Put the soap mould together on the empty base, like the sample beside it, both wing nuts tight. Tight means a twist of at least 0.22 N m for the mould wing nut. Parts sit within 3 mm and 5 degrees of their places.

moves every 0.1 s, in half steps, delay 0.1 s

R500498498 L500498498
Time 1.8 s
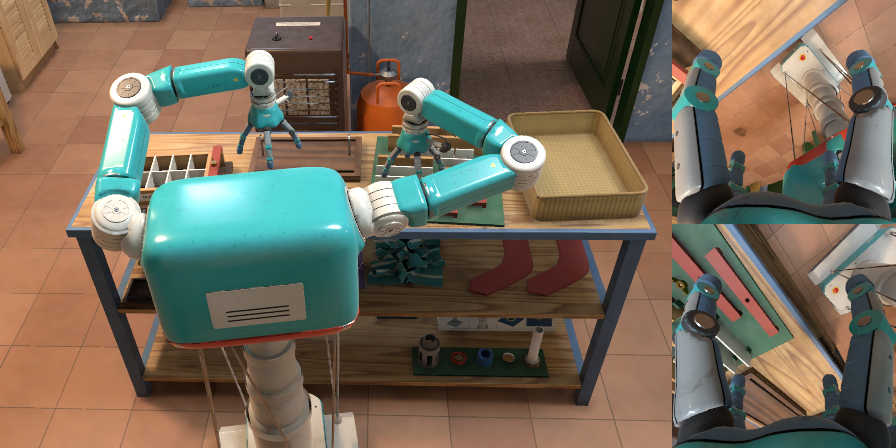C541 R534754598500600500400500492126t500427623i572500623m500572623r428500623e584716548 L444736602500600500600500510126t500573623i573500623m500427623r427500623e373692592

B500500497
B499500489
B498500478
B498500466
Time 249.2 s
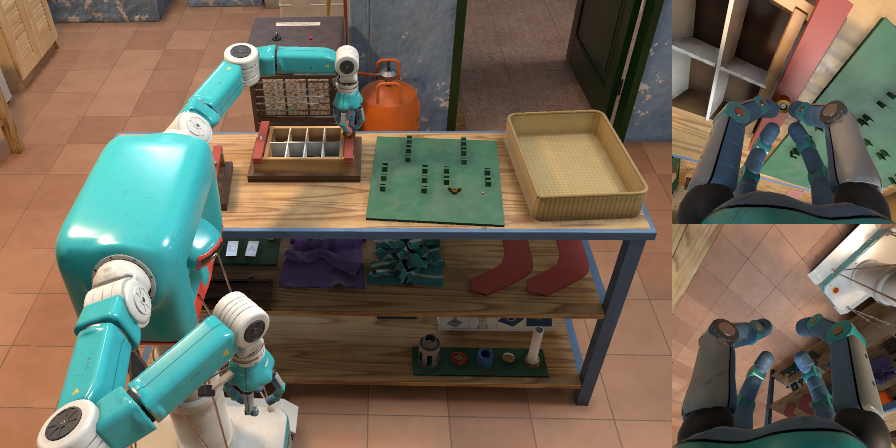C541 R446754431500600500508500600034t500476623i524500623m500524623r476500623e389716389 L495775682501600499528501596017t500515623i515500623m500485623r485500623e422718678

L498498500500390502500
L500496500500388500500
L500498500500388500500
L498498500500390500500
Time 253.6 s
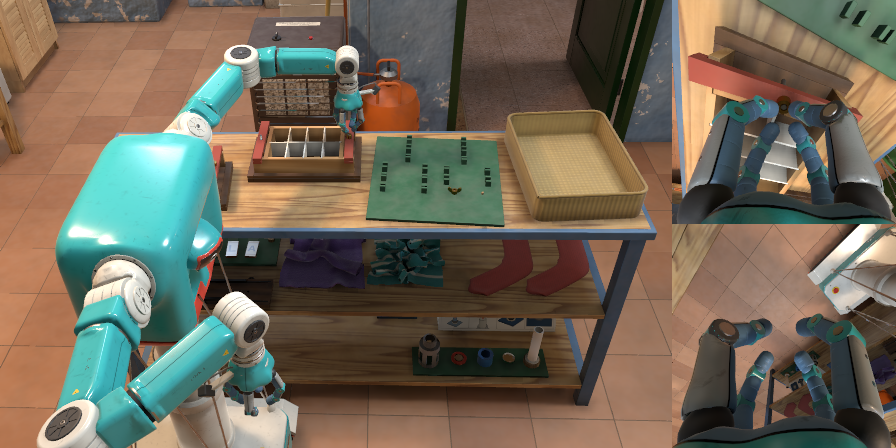C541 R446754431500600500508500600034t500476623i524500623m500524623r476500623e389716389 L495775682500600499593499463017t500515623i516500623m500485623r485500624e422719678

L500496500500388500500
L500498500500388500500
L498498500500390502500
L498498500500390502500
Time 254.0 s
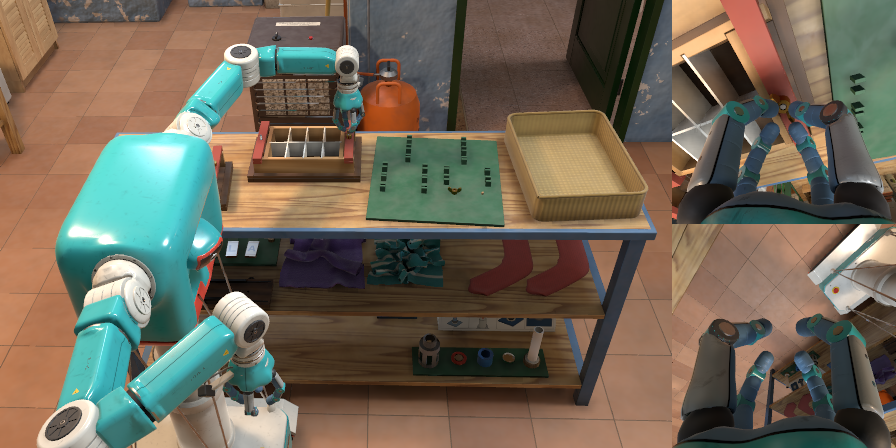C541 R446754431500600500508500600034t500476623i524500623m500524623r476500623e389716389 L495775682500600499585500553017t500515623i516500623m500485623r485500624e422719678

L498498500500388500500
L500498502502388500500
L500498502500390502500
L500498500500390500500
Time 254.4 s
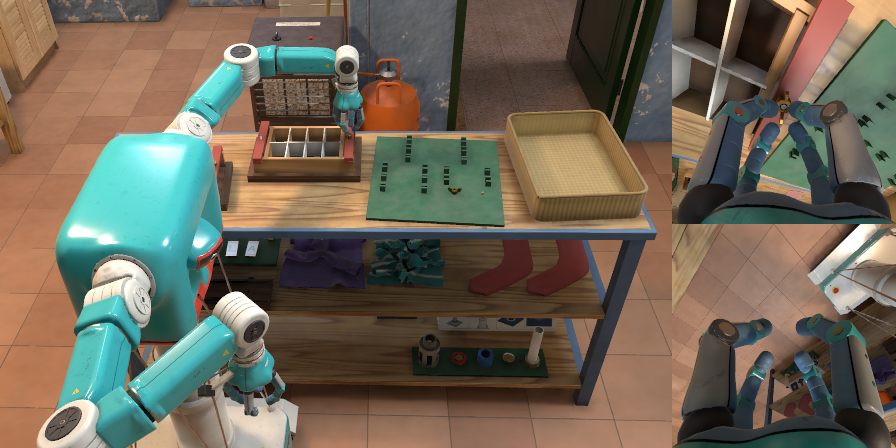C541 R446754431500600500508500600034t500476623i524500623m500524623r476500623e389716389 L495775682500600499518501598017t500515623i516500623m500485623r485500624e423719678

L498498500500390500500e498490500
L498496500500388500500
L498496500500388502500
L500498500500390502500
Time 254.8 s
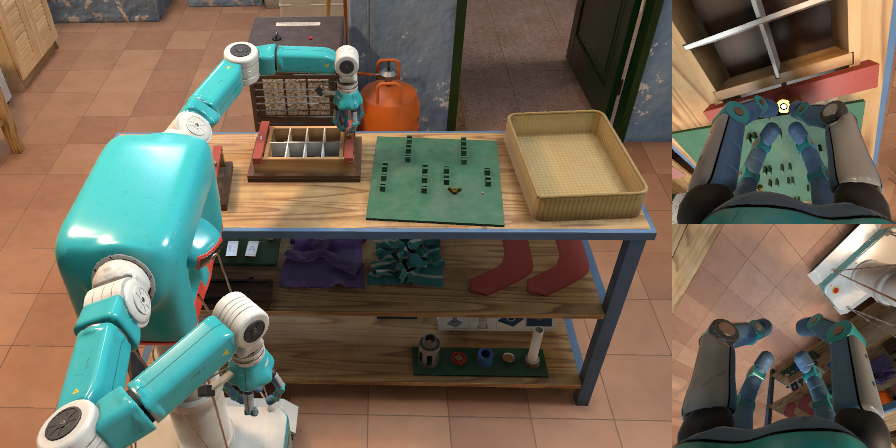C541 R446754431500600500508500600034t500476623i524500623m500524623r476500623e389716389 L495775682501600499448501585017t500515623i516500623m500485623r485500624e422717678

L500498500500414500500
L498498500500458500500
L498498500
hold
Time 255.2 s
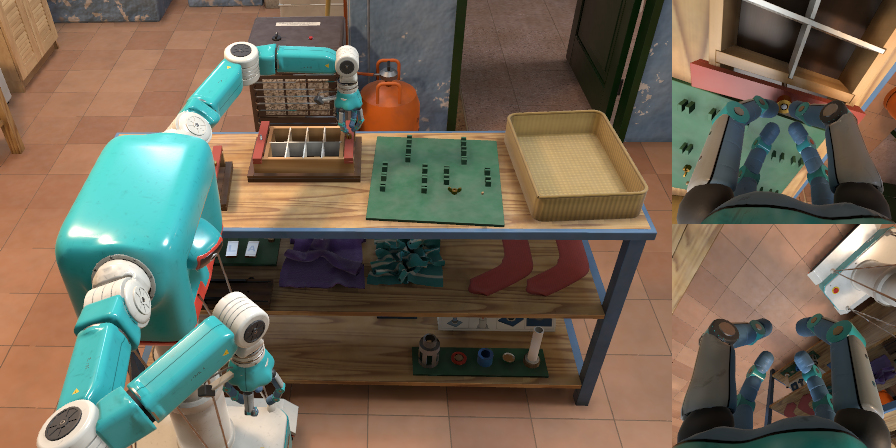C541 R446754431500600500508500600034t500476623i524500623m500524623r476500623e389716389 L495775682500600499414501551017t500515623i516500623m500485623r485500624e422717678

L500498500500500500500
hold
L498496500
L498508500500508500500
L500530500500524500500
